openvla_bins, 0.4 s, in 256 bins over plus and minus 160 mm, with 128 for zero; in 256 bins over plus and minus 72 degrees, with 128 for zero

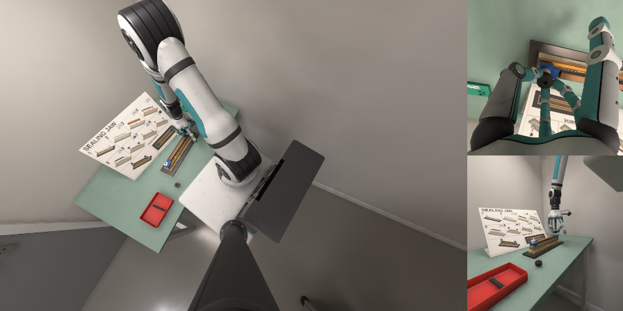R -290 -154 949, 0 36 93, -92 37 -14, 24, tips 0 -20 146, 96 -31 142, 12 16 146, -11 16 146, -100 -33 140. Base. Camera 927, 0 -36 -93

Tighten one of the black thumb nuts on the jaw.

128 128 128 128 157 202 15 128 128 128 128 128 128 128 128 128 128 128 128 128 128 128 128 128 128
